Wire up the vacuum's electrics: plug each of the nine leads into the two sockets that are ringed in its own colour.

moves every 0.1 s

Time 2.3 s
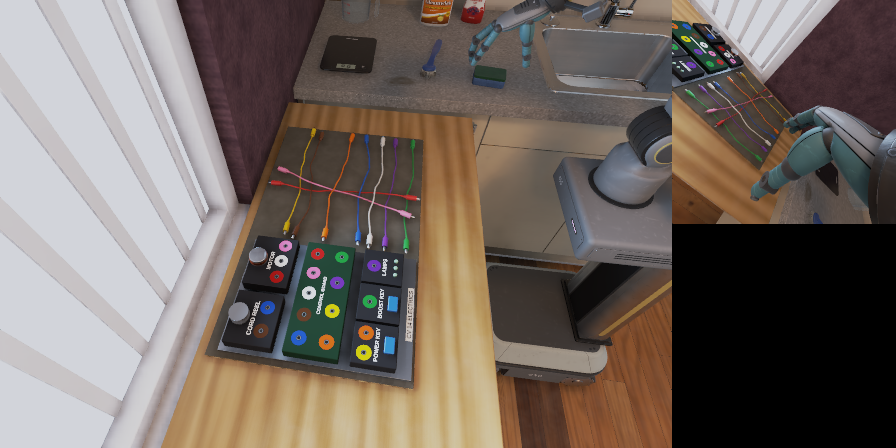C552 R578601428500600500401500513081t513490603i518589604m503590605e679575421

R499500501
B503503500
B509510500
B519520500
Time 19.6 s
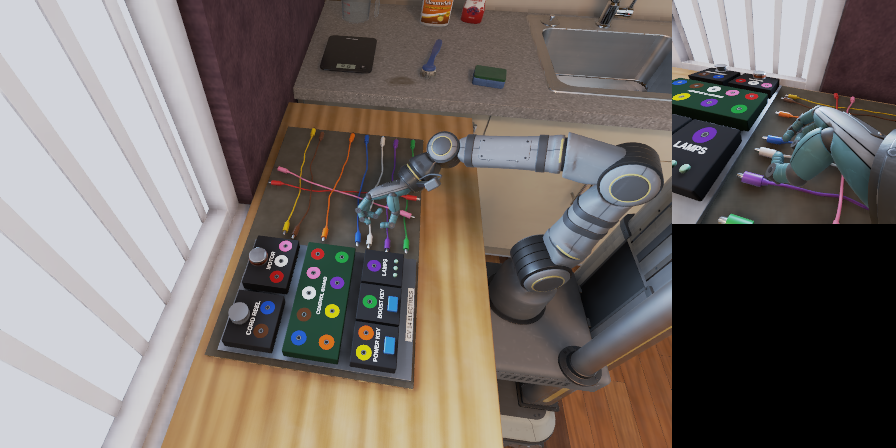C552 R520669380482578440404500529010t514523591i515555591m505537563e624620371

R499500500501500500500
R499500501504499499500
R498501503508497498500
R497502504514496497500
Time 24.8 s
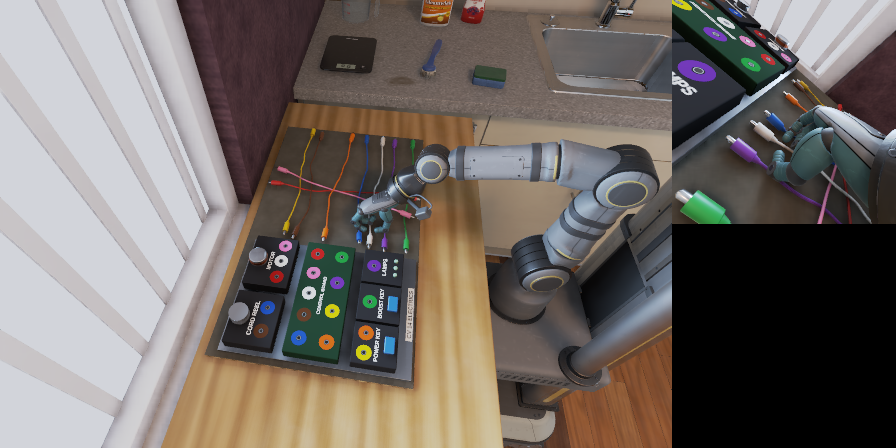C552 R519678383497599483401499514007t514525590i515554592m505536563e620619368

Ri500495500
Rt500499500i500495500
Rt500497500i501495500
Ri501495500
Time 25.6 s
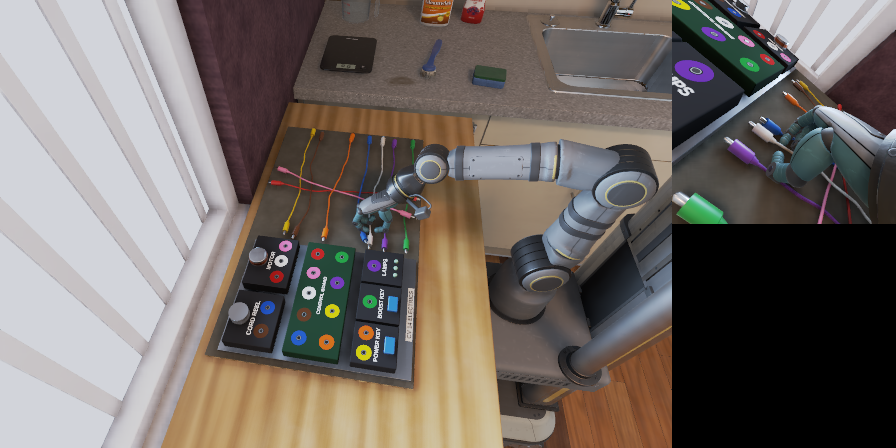C552 R518678383497599483401499514006t515524590i516547592m505536563e620619368

Ri500495499
Ri501495499
hold
Ri501496499
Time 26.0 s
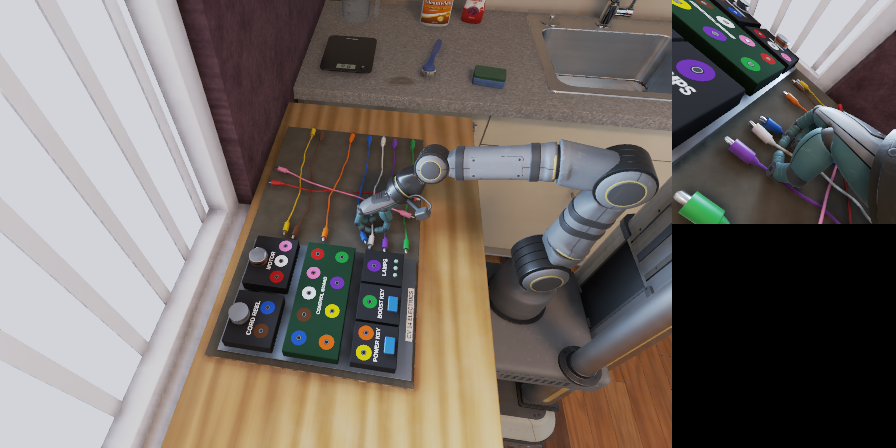C552 R518678383497599483401499514003t514524590i516542591m505536563e620619368

Rt500499501i500500501
Rt501505499i501496498m500500498
Rt501510497i501492494m500500497
Rt501513495i502489492
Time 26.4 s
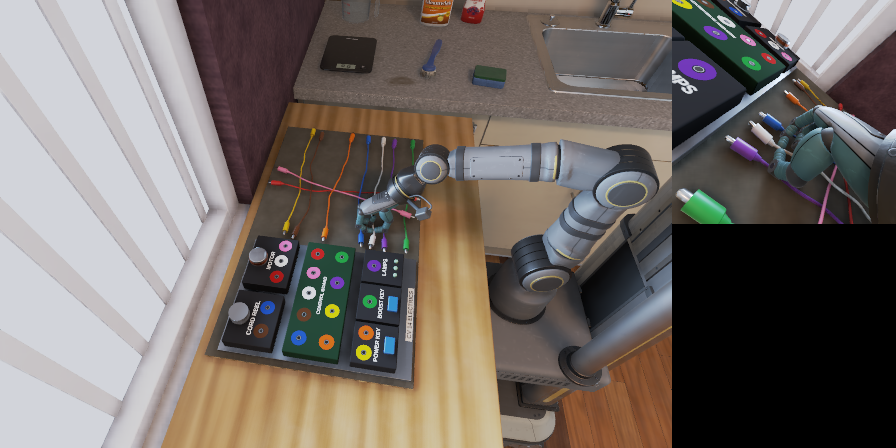C552 R519678383497599483401500514000t515528589i517539590m505537561e620619368

R499499500t502513495i502490492m500500497
R499495500i502490492m500500497
R499490500t501511496i502490493
R500485500t500508498i501493496m500500497
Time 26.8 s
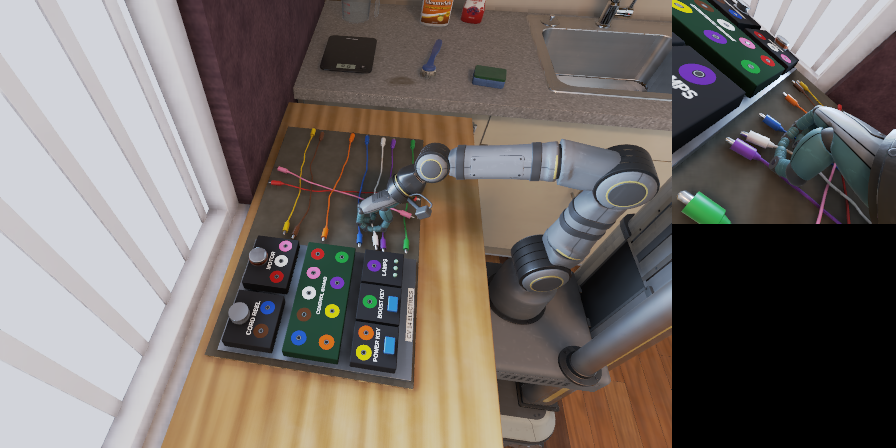C552 R518677383497599483401500514000t515530589i517537590m506537557e620619368

R500484501t500504499i501496497
R500486501t500505499m500500497
R499490501
Rm500500498
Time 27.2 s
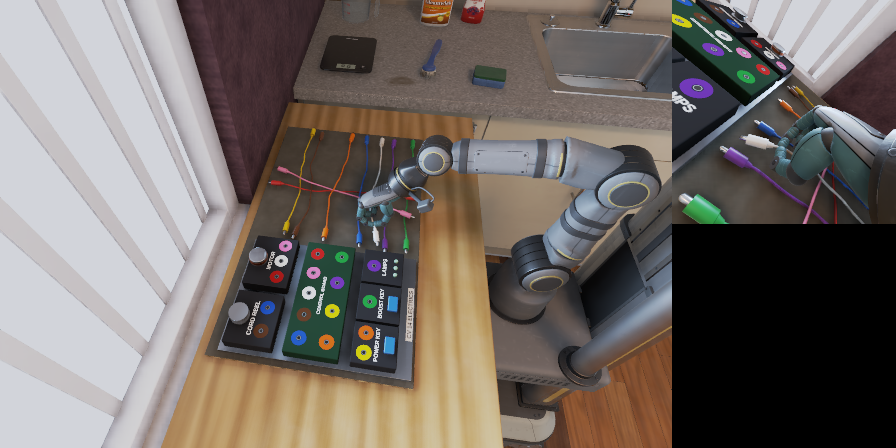C552 R519672383497599483401500514000t515531590i517538590m506537555e621620368

Rm500501498
hold
hold
hold
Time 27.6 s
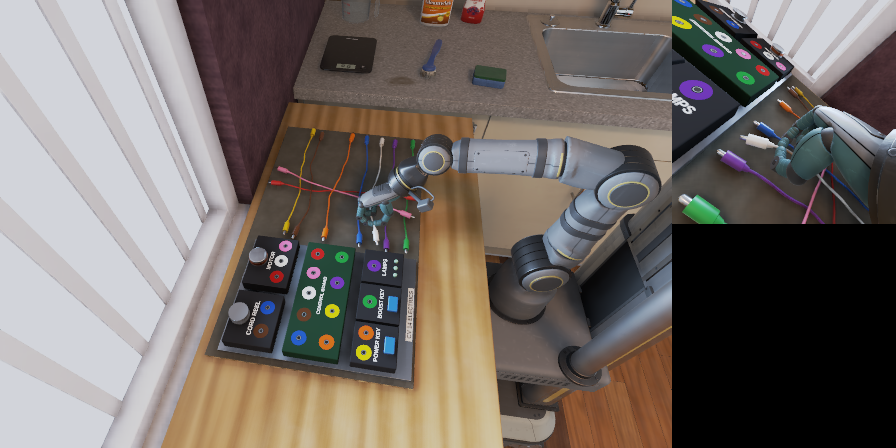C552 R518672383497599483401500514000t515531590i517538590m506538553e621620368

hold
hold
hold
hold
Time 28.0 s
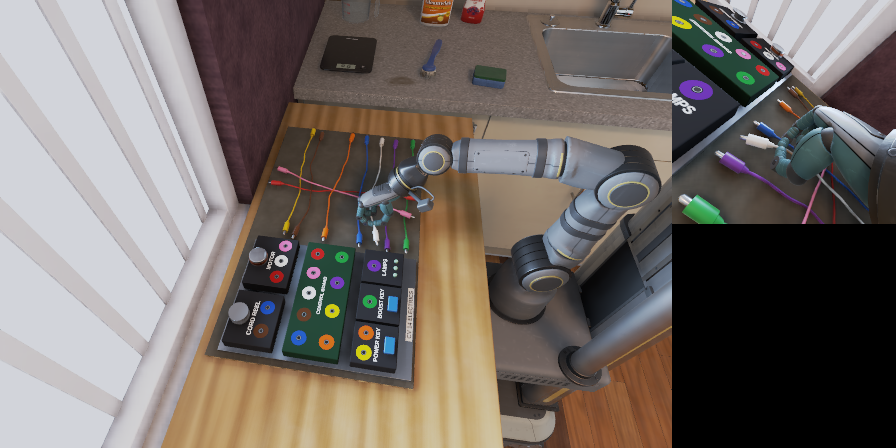C552 R518672383497599483401500514000t515531590i517538590m506538553e621620368

hold
hold
hold
R500488500500501500500
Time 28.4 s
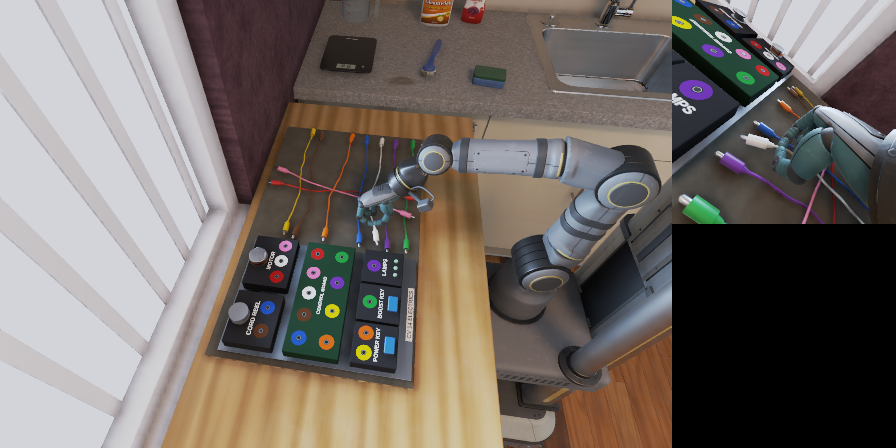C552 R518672383497599483401500514000t515531590i517538590m506538553e621620368

R500475501500502500500
R499457503501504500500
R497447507502506499500
R491452522502508499500
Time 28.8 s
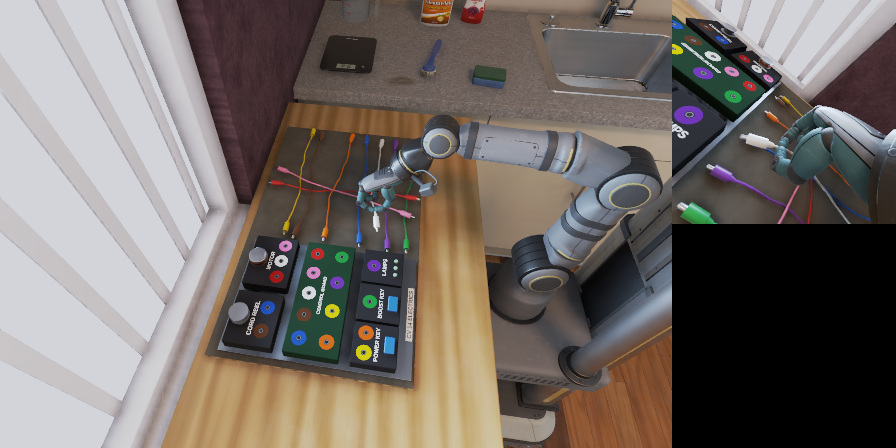C552 R518659384497599485402500518000t515531590i517538590m506538553e621620368

R485465538503509499500
R480485552503509499500
R478502556503509499500t501506497i502494495
R479525543503508499500t501507497i502493495
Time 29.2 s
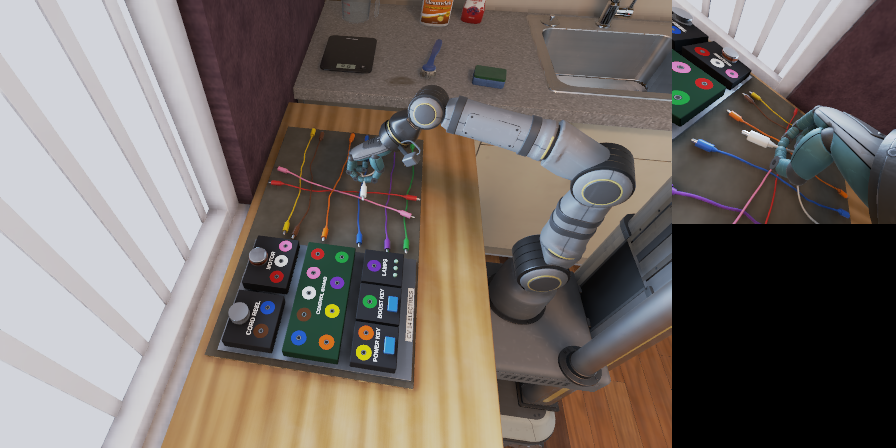C552 R512654400497599488404500528000t515531590i517538590m506538553e612619369

R482543526503508500500t501509496i502492494
R487551506502507500500t501510495i502491493
R491550494502505500500t501511494i502490492
R494539488501503500500t501510495i502491493
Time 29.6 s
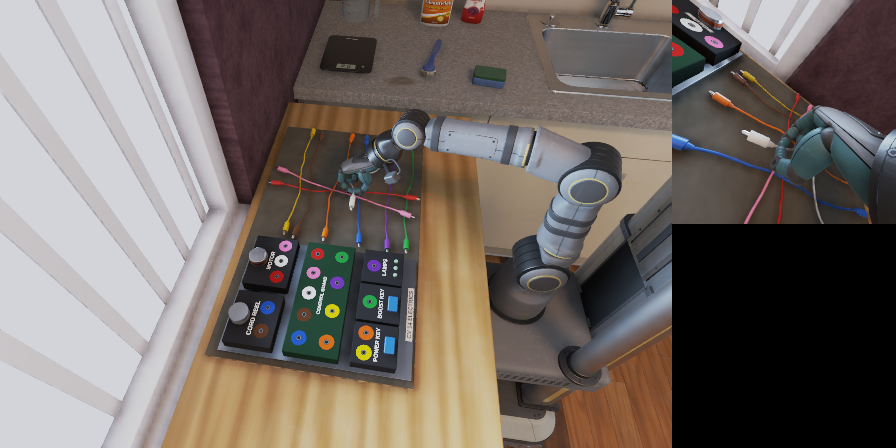C552 R508669403497599490406500535000t515531590i517538590m506538553e607619369

R495527487t501506497i501494495
R495517488t501504498i501495496
R496512490
R497509492
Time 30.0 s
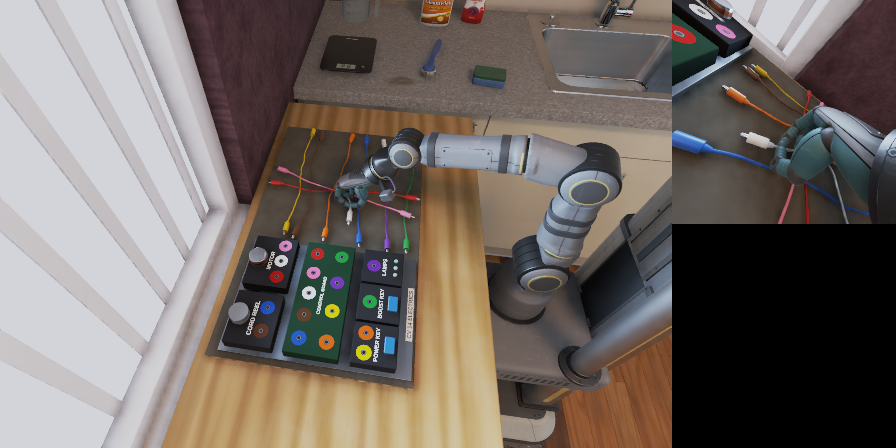C552 R506675399496599491407500536000t515531590i517538590m506538553e606619369

R498506495
R498504497
Ri501495497
hold
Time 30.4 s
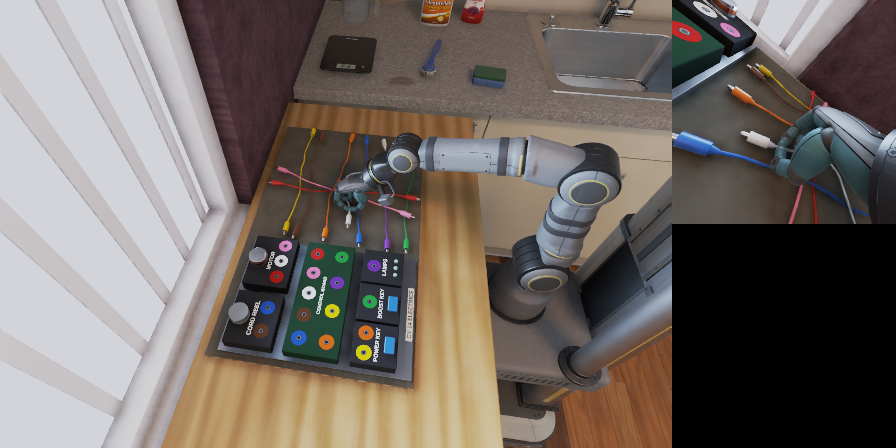C552 R506677397496600491407500536000t515531590i517538590m506538553e606619369

hold
hold
hold
Ri501496497
Rt500499501i500503500m500500502
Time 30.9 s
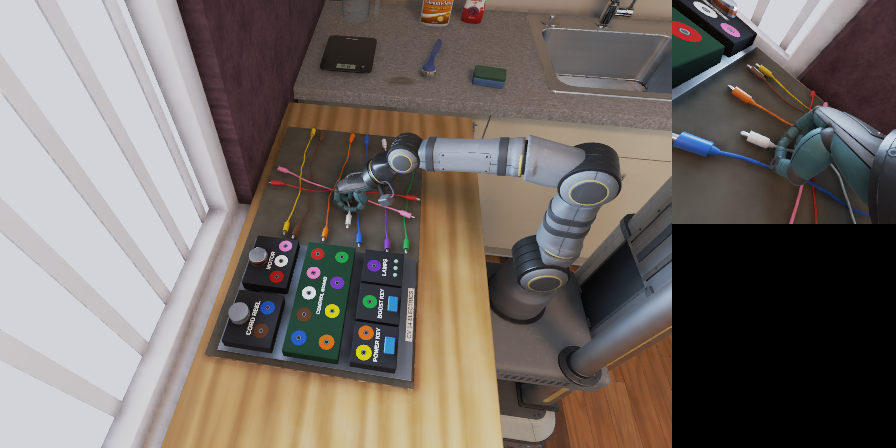C552 R506677397496600491407500536000t515531590i517538590m506538553e606619369

Rt499492500i497517502m500500504
Rt499485502i497524502m500498507
Rt499483501i497525501m500499507
Rt499488501i498515500m500500506
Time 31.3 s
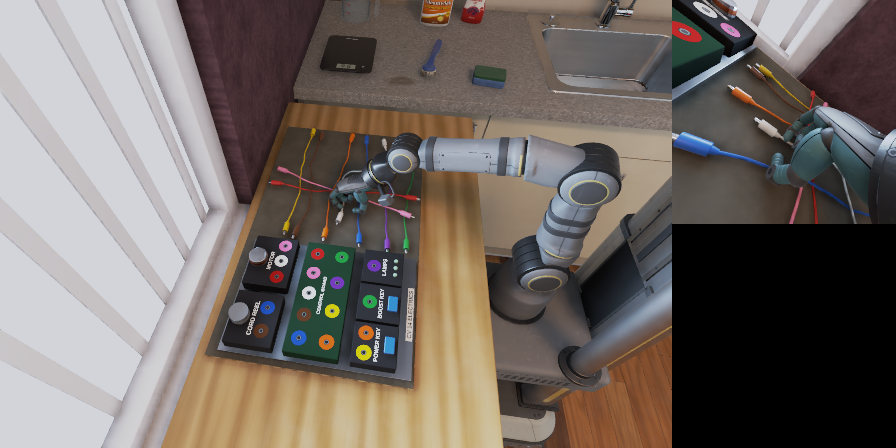C552 R506677397496600491407500536012t514522591i514555592m506536558e606619369

hold
Rt500498499i500501499
hold
hold
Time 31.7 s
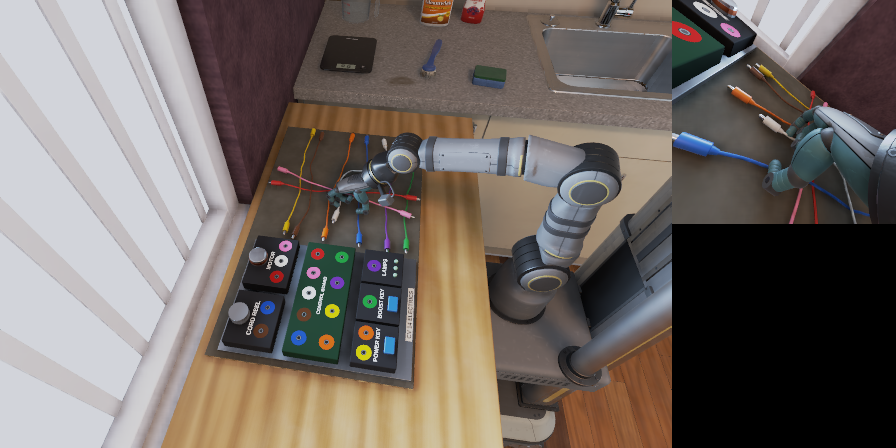C552 R506677397496599491407500536025t513513590i513565591m506537562e606619369

hold
hold
hold
hold
R500499500
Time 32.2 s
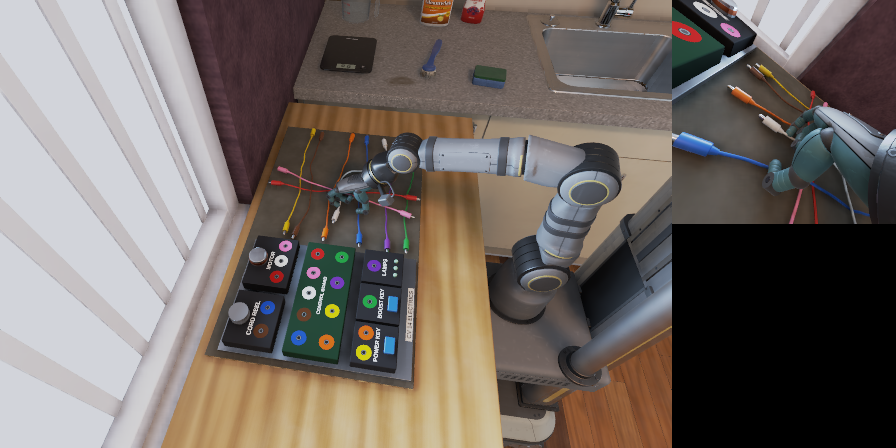C552 R506677397496599491407500536025t513513590i514565591m506537562e606619369

R500494500
R500488500
R500481501
R500476501
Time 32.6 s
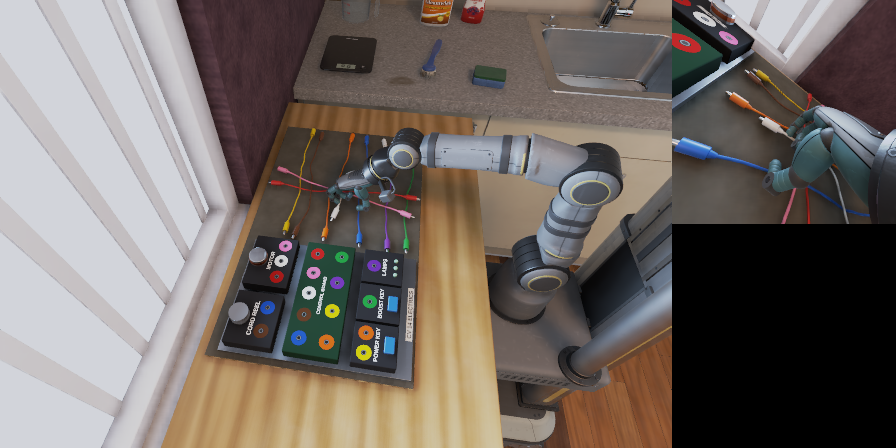C552 R506673397496599491407500536025t513513590i514565591m506537562e606619369

R500477501
R500481500
R500488500
hold
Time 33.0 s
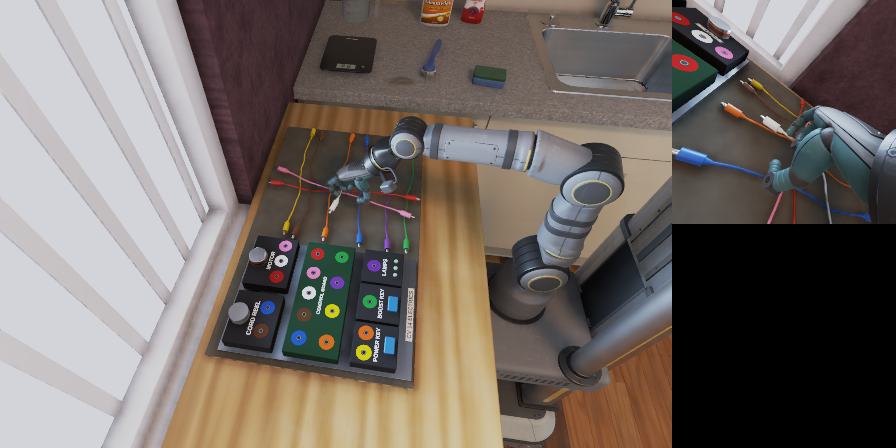C552 R506667397496599491407500536025t513513590i514565591m506537562e607619369

hold
hold
hold
hold
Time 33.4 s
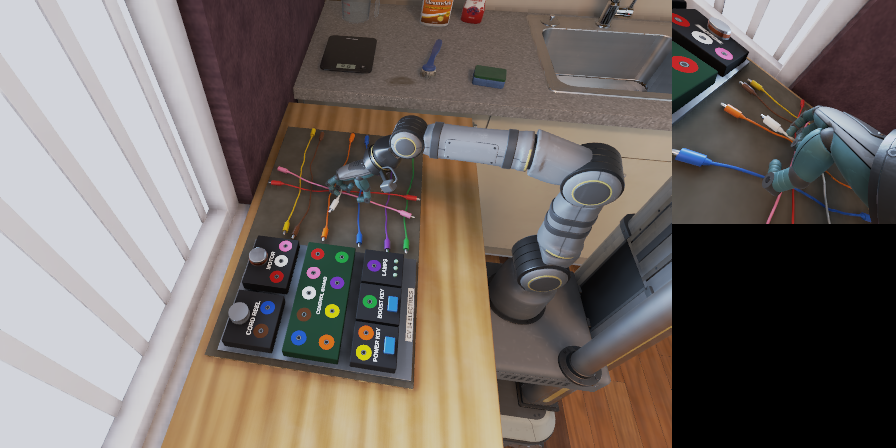C552 R506667397496600491407500536025t513513590i514565591m506537562e607619369

hold
R498502501497501501500t500504500i500495500
R496503502493502503500t501510500
R494505503488503505500
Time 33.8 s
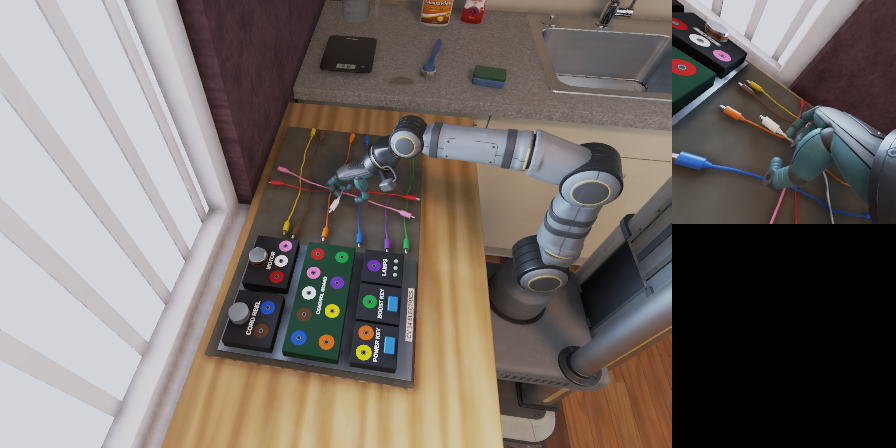C552 R505667397495599488407500537021t513516590i514562591m506537562e607619369

R493505503485503507500i500495500
R492506504483503508500t500499500
R491507504482504508500i501496500
R491507504481504508500t500499500
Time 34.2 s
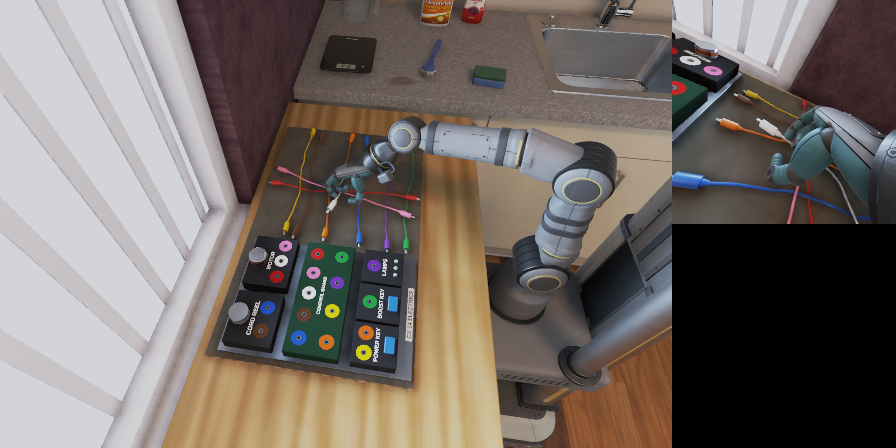C552 R502669398485594469409499541014t514520590i514557591m506537562e605619370

R491507504481504508500t500501500i500500501
R492507504481504508500t500502499i500497499m500500499
R492507503482504508500t500501500i499499500m500499500
R493506503485503507500t500503500i500497499
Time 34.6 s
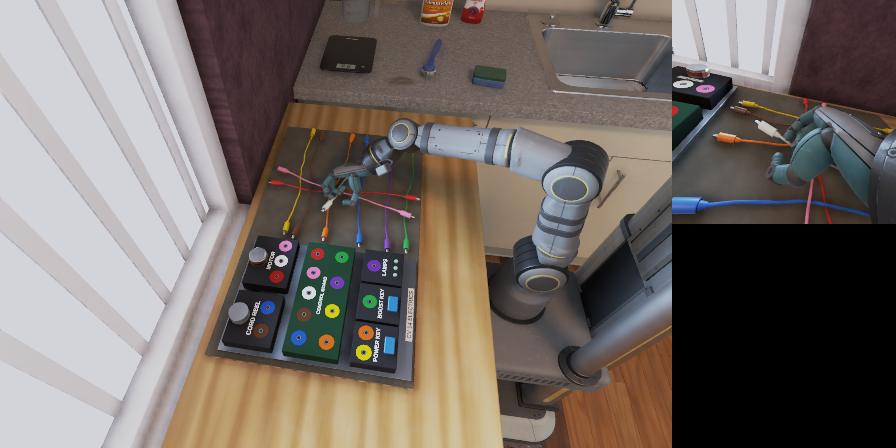C552 R499671398475583451411500545011t514522590i515555591m506537562e602620371

R494504502488503506500t501507498i501494498m500500498
R496503502t500501500i500501500m499500500
R498501501496501502500
hold
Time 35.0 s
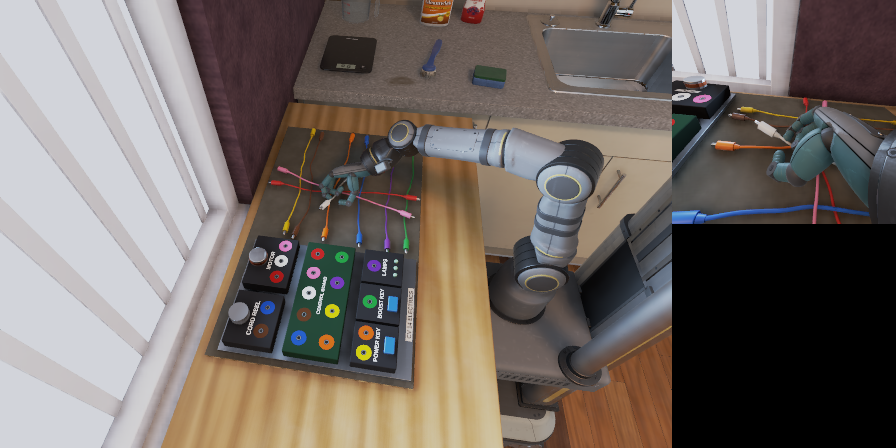C552 R498672398471578444411500546009t514524590i515555591m505536562e600620372

Rt500498501m500500501
hold
hold
R495500502499505501500
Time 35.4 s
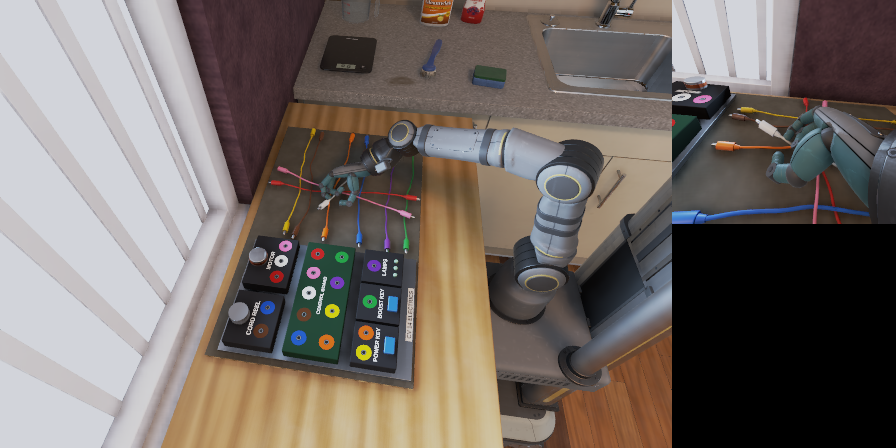C552 R498672398471578444411500547010t514523590i515556591m505536562e600620372

R489499504498510501500
R485498505498515501500
R484498505498515501500
R488499504499511501500
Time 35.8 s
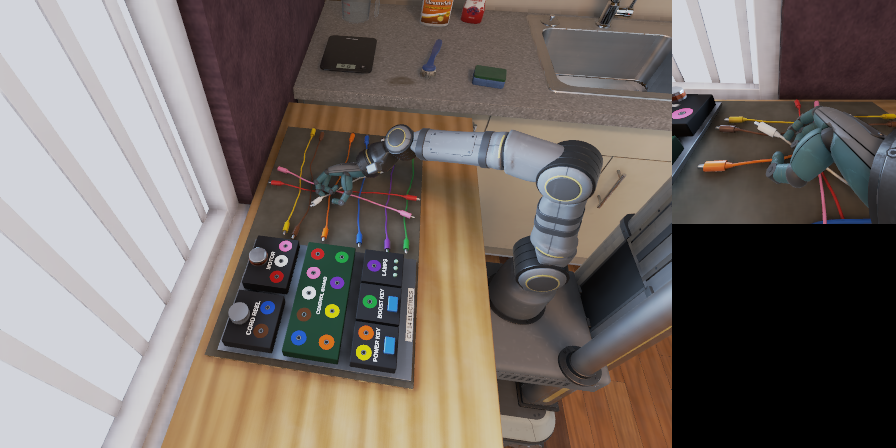C552 R493671400462576448419500559010t514523590i515556591m505536562e599620372

R493499502499506501500
hold
hold
hold
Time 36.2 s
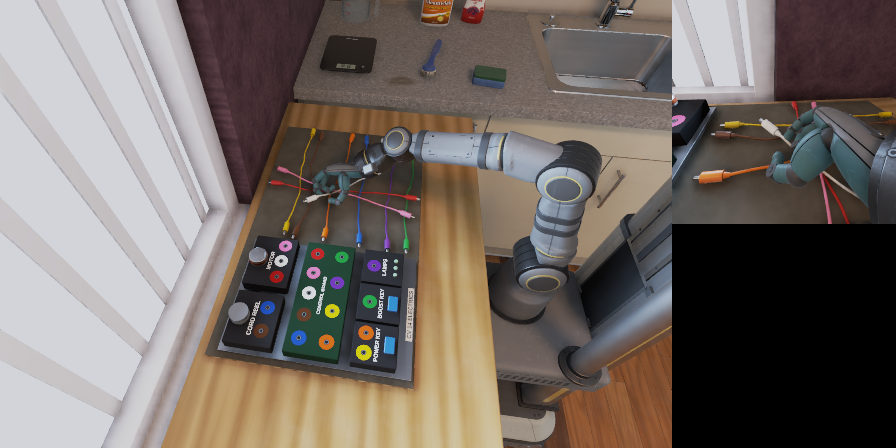C552 R492671400459575448421500562010t514523590i515556591m505536562e599620372

hold
R502495504503497501500
R505490507505494503500
R508482512509489505500
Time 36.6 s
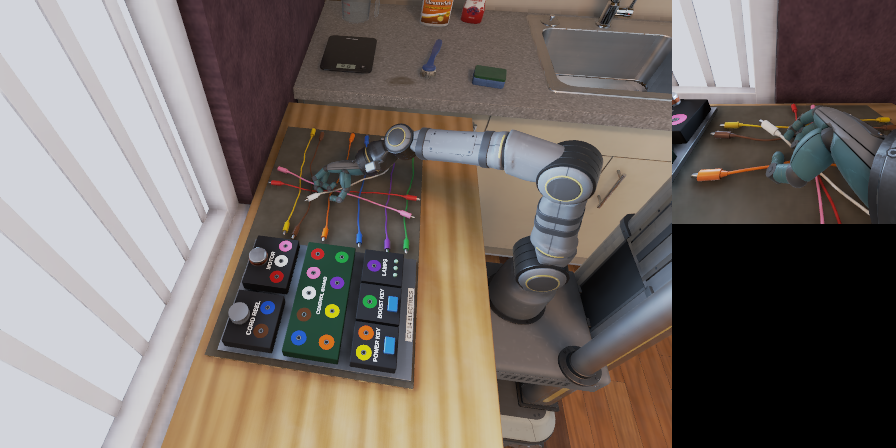C552 R493670402460577450419497559010t514523590i515556591m505536562e599620372

R510477513512486507500
R507478511514484508500
R503481508514483509500
R499487503514483508500
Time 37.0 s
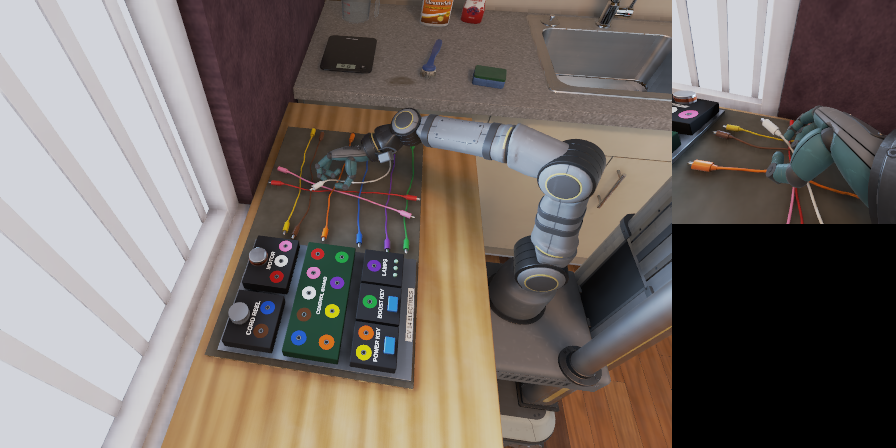C552 R495663405462581455411481542010t514523590i515556591m505536562e600620372

R498491501514483508500
R497494499514482508500
R497495499514482508500
R497495498515482509500
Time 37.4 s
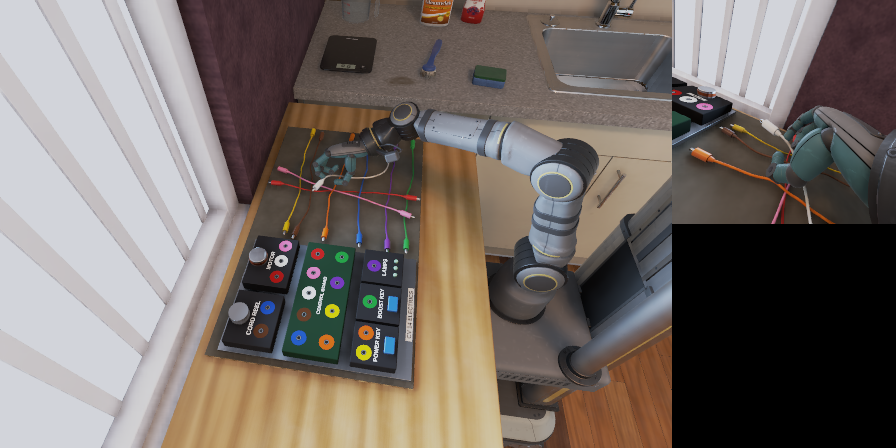C552 R495661405463584461407468519010t514523590i515556591m505536562e598621374

R497495498515483509500
R496496497514483509500
R495496497514483508500
R495496497514483508500
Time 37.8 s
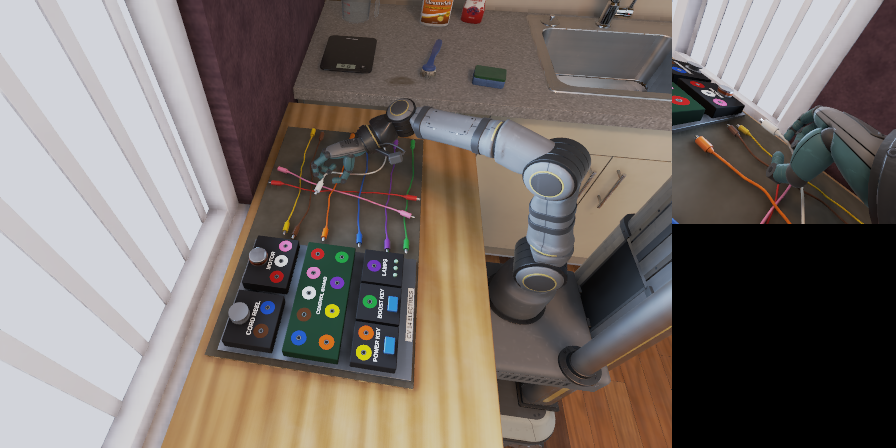C552 R493660404462587468409458495010t514523590i515556591m505536562e595621375

R495496497514483508500
R495496497514483508500
R495497497515482508500
R495497496515482508500
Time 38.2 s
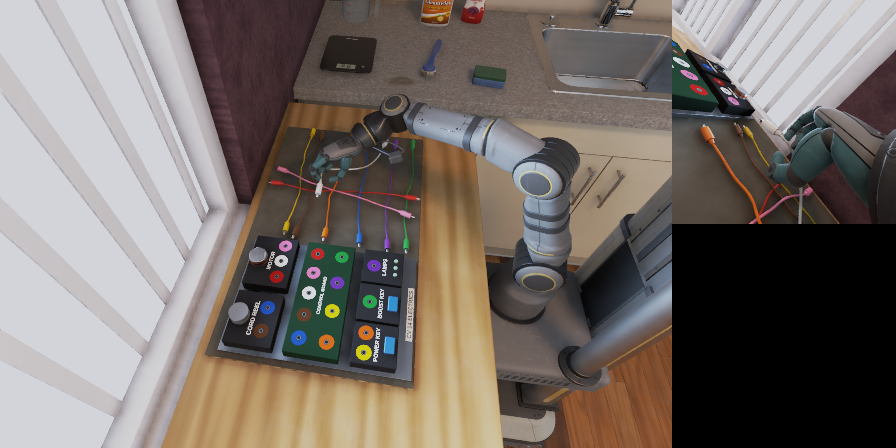C552 R492658403460588475417453470010t514523590i515556591m505536562e592622376

R495498496514482508500
R495498496514483508500
R496499497514483508500
R496500497514483509500
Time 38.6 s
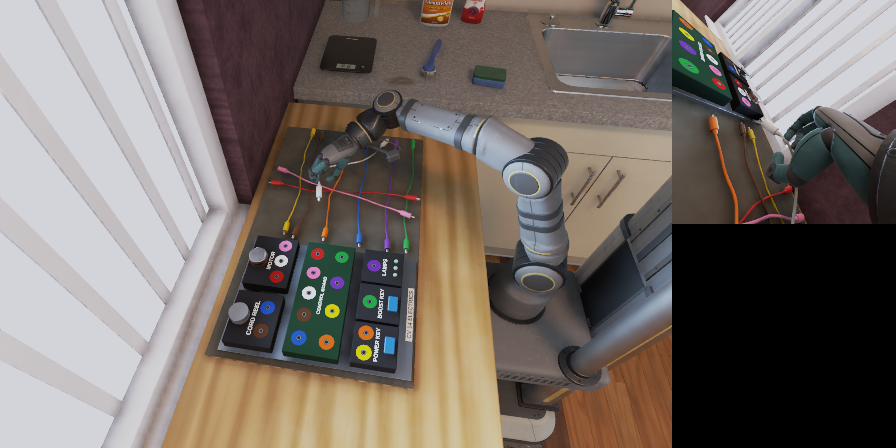C552 R490658402456588481430453446010t514523590i515556591m505536562e588624378

R497500498514483509500
R497501498514483508500
R497501497515482508500
R496503497515482508500
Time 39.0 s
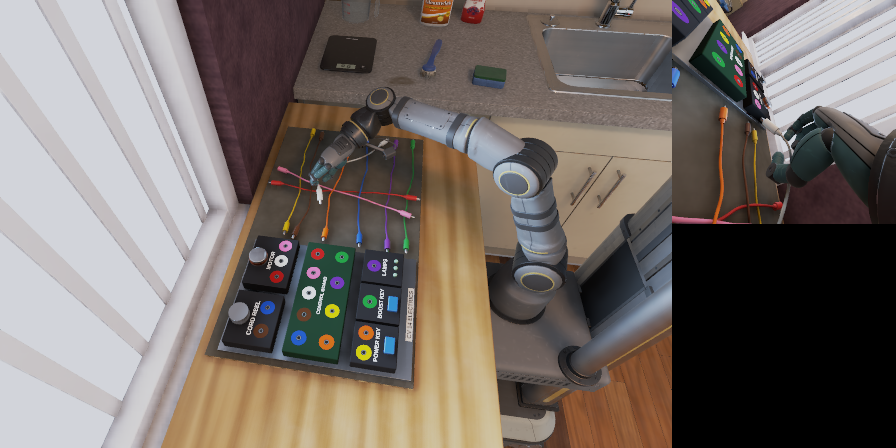C552 R489658401451586486447458427010t514523590i515556591m505536562e585626380

R496505497514483508500
R496508498514483508500
R496509498514483508500
R497511499514482508500
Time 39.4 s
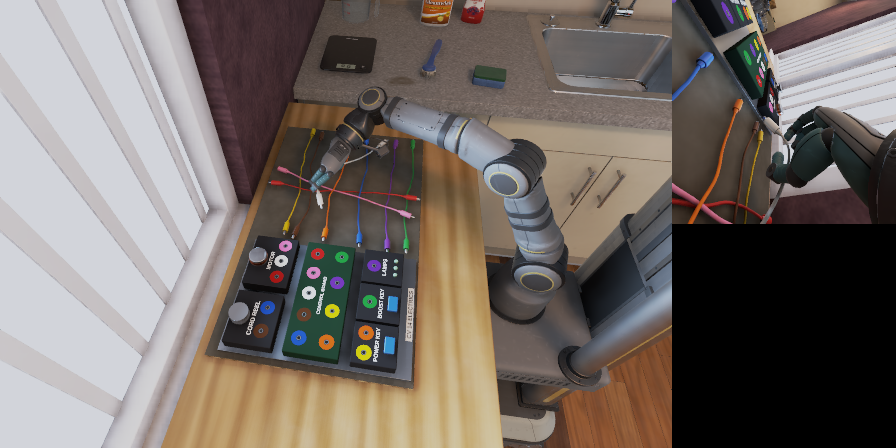C552 R488661401446583490466467412010t514523590i515556591m505536562e582628382

R498513499514483508500
R499514499514483508500
R499515500515483508500
R499515500515482508500
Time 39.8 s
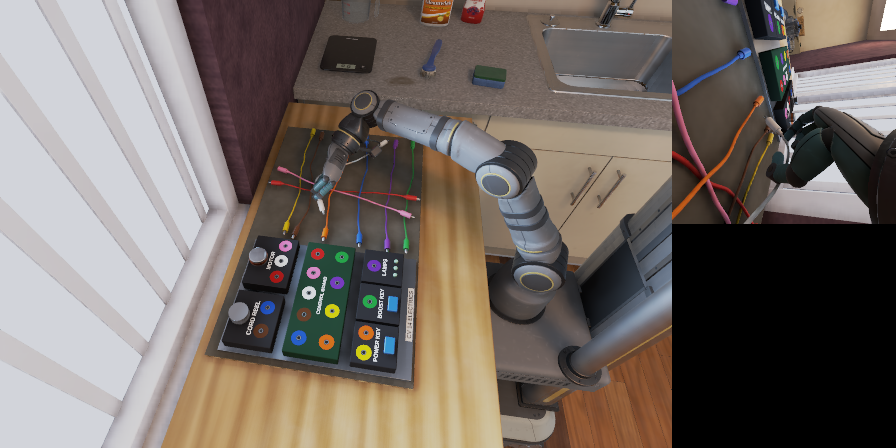C552 R487664400441580492484479404010t514523590i515556591m505536562e579630383

R499515500514483508500
R499514500513484508500
R499512500511486507500
R499509500509489505500
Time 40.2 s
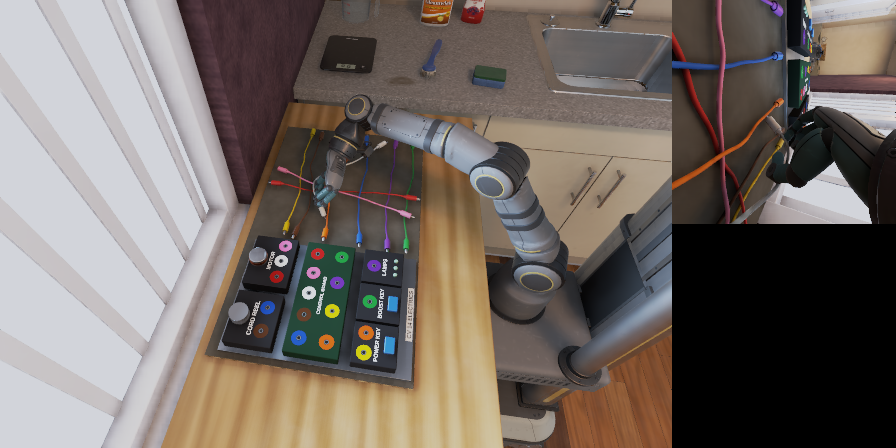C552 R486669400435576492504494400010t514523590i515556591m505536562e576632384

R500506500506492503500
R500504500504496502500
hold
hold
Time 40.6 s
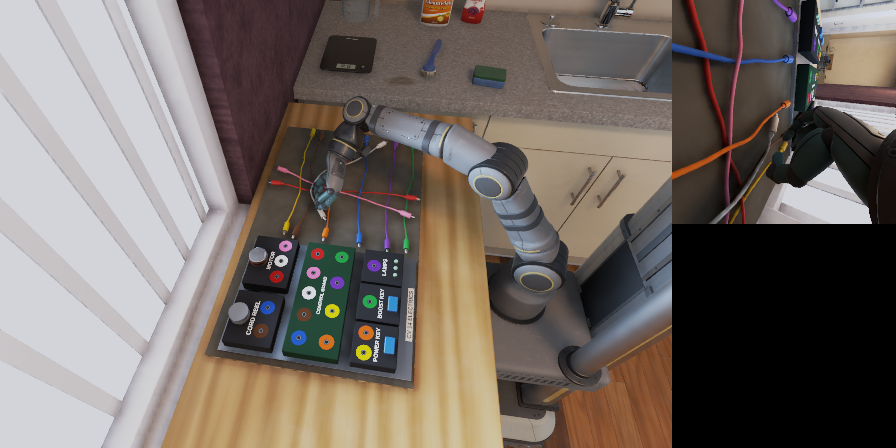C552 R486671400433574492511500401010t514523590i515556591m505536562e576632385

hold
hold
hold
hold
Re497499497
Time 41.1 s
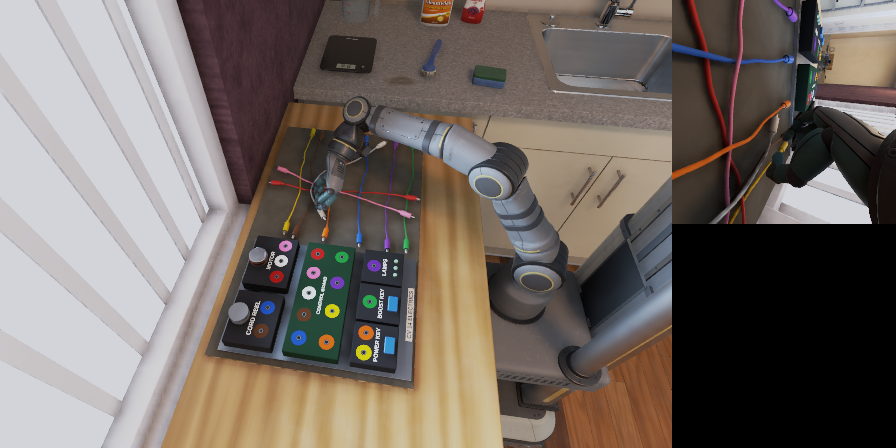C552 R486671400433574493511500401010t514523590i515556591m505536562e576632384

Re497494497
R499501500e497488498
Re498483500
Re498480500
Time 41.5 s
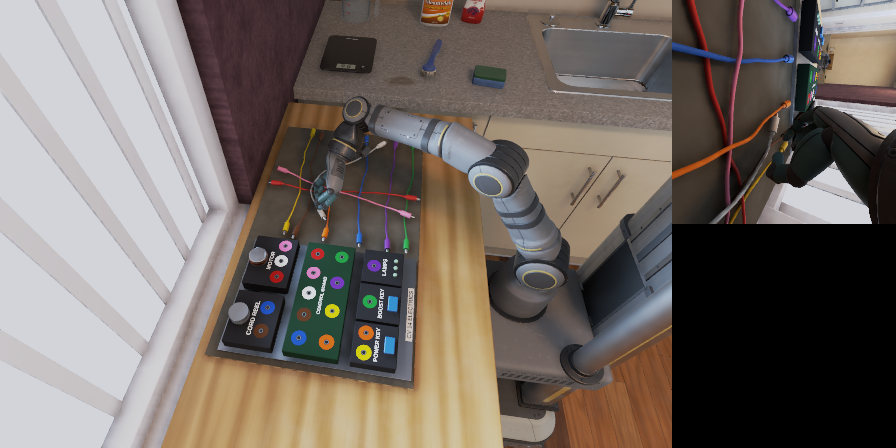C552 R486671400433574493511500401010t514523590i515556591m505536562e575629384

R500500500e498480500
R500499500e498481500
Re498484501
R500499500
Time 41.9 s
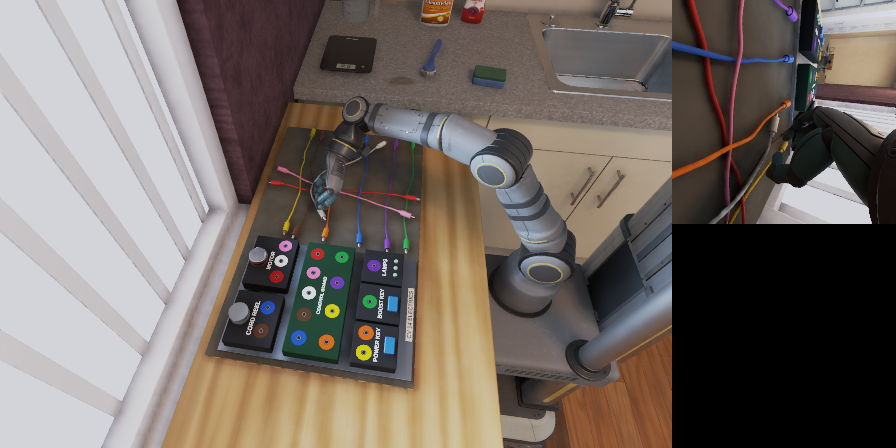C552 R486671400433574493511500401010t514523590i515556591m505536562e574623384

hold
hold
hold
R505493501498502497500
